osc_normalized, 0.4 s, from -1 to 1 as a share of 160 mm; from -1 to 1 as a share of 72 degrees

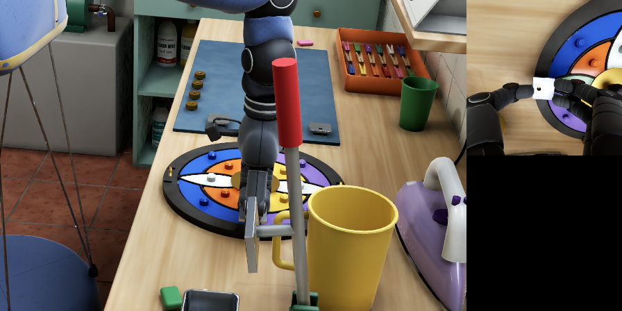R 748 -536 877, -1 0 -100, -13 99 0, 31, tips 0 -29 159, 15 25 160, -15 25 160. Base. Camera 869 -1579 1522, -14 88 -46, 98 19 7

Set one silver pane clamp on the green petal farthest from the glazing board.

[-0.004, 0.002, -0.032, 0.000, 0.000, 0.000, 0.79, 0.000, 0.000, 0.000, 0.000, 0.000, 0.000, 0.000, 0.000, 0.000, 0.000, 0.000, 0.000]
